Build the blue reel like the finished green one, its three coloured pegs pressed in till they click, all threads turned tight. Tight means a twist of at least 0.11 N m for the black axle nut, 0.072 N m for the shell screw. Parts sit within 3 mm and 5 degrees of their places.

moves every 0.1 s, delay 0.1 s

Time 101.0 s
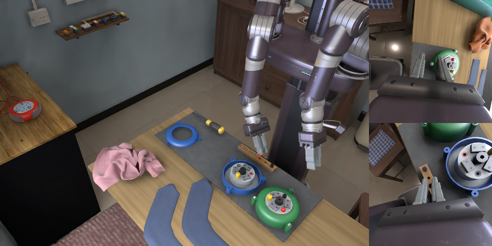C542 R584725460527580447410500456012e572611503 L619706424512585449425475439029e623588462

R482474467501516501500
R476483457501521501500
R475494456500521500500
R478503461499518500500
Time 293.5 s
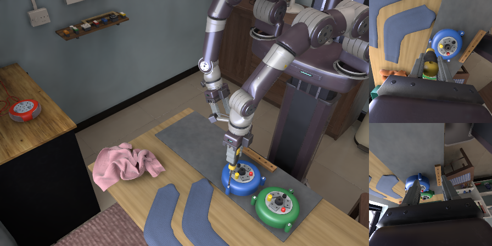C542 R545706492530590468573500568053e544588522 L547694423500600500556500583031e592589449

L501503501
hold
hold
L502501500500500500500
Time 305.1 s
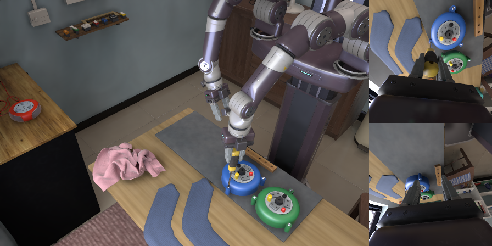C542 R545706492530590468573500568053e544588522 L547695423499600501600501496031e592591449

L501502500499559500500
L501502500498559500500
L501502500498559500500
L501502500498559499500
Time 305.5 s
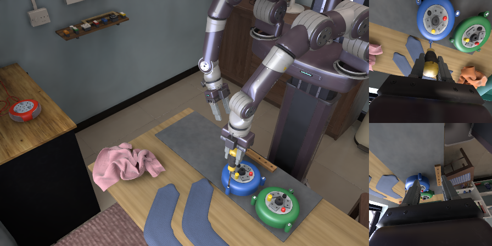C542 R545706492530590467573500568053e544588522 L547695423499600501560501420031e592591449

L501503500499560499500
L501503500499560500500
L502503500498559500500
L501503500498559500500
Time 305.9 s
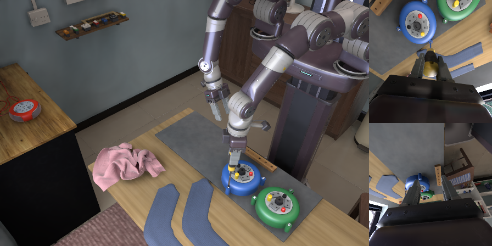C542 R545706492530590467573500568053e544588522 L547695423500600501485501401031e592591449

L501503500499559500500
L501503500499559500500
L502503500498559500500
L502503500498559501500
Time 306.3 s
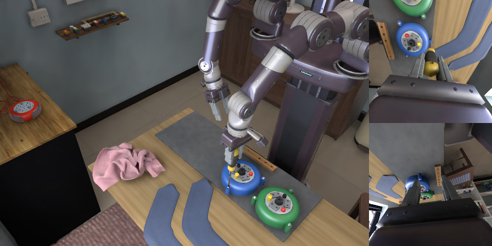C542 R545706492530590468573500568053e544588522 L547695423500600501409500459031e592591449

L502503500499559501500
L501503500499559500500
L501503500499559500500
L501502500499555500500
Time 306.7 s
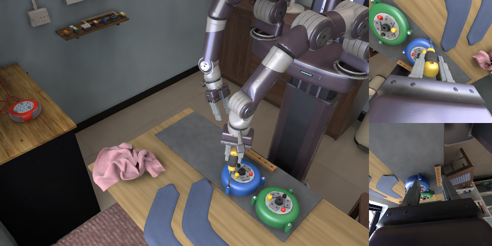C542 R545706492530590468573500568053e544588522 L547695423500600501411500545031e592591449

L501499500499535501500
L501496500499509501500
L501496500500478500500
L501497500500454500500
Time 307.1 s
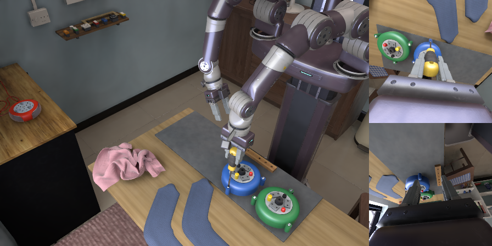C542 R545706492530590468573500568053e544588522 L547694423500600500418500558031e592590449

L501499501500444501500
L501499501500442501500
L501499501501442500500
L501499500501442500500
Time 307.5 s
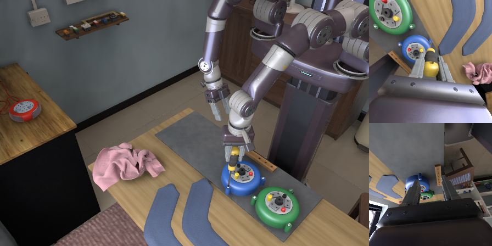C542 R545706492530590468573500568053e544588522 L547694423500600500403500474031e592590449

L501499500501442500500
L501499500501442500500
L501499500500442500500
L501498500500443500500
